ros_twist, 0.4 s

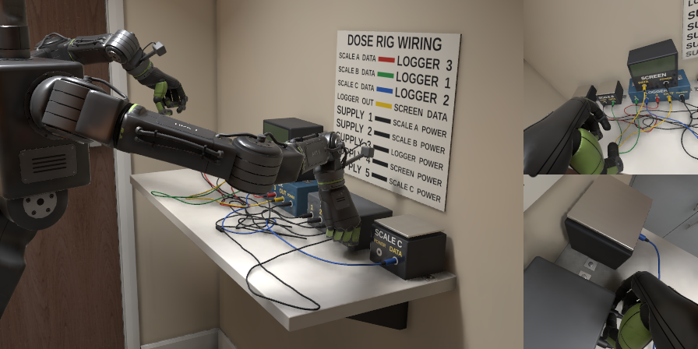R 587 -377 25, 31 35 -88, -29 -85 -44, 0, tips 15 36 106, 18 56 109, 7 45 63, -10 42 56, -22 41 51. L 459 100 264, 12 -20 -97, -97 -25 -7, 10, tips 17 -29 106, 17 -65 108, 6 -43 74, -10 -40 66, -21 -39 59. Base. Camera -402 -1177 504, 65 71 -25, 74 -68 1

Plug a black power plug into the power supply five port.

right_twist: {linear: {x: -0.008, y: 0.000, z: 0.007}, angular: {x: 0.00, y: 0.00, z: 0.00}}
right_gripper: {position: 0.014}
right_thumb: {thumb_x: 0.005, thumb_y: -0.029, thumb_z: 0.006}
right_index: {index_x: -0.003, index_y: 0.028, index_z: -0.001}
right_middle: {middle_x: 0.000, middle_y: -0.001, middle_z: 0.014}
right_ring: {ring_x: 0.001, ring_y: -0.006, ring_z: 0.006}
right_little: {little_x: -0.001, little_y: -0.005, little_z: 0.013}
left_twist: {linear: {x: -0.001, y: -0.001, z: 0.001}, angular: {x: 0.00, y: 0.00, z: 0.00}}
left_gripper: {position: 0.010}
left_thumb: {thumb_x: 0.000, thumb_y: 0.000, thumb_z: 0.000}
left_index: {index_x: 0.000, index_y: 0.000, index_z: 0.000}
left_middle: {middle_x: 0.000, middle_y: 0.000, middle_z: 0.000}
left_ring: {ring_x: 0.000, ring_y: 0.000, ring_z: 0.000}
left_little: {little_x: 0.000, little_y: 0.000, little_z: 0.000}
cmd_vel: {linear: {x: 0.001, y: 0.000}, angular: {z: 0.002}}
